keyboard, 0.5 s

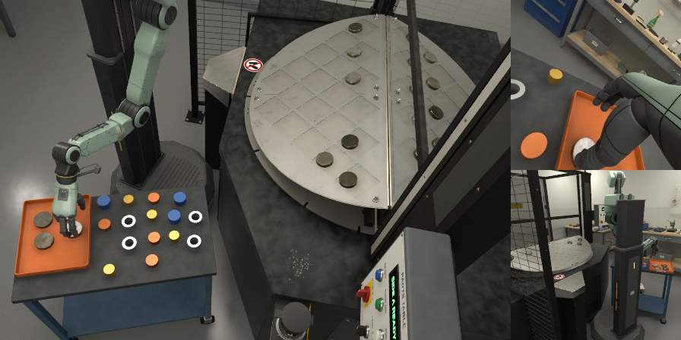R -514 1448 768, 2 100 -1, -10 -1 -100, 91, tips 20 1 149, 30 111 150, 8 111 150, -13 49 79. Base. Camera 2292, 8 81 58, 100 -9 0

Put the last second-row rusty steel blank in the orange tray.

> d131 r27 w38 k1 q11 l1
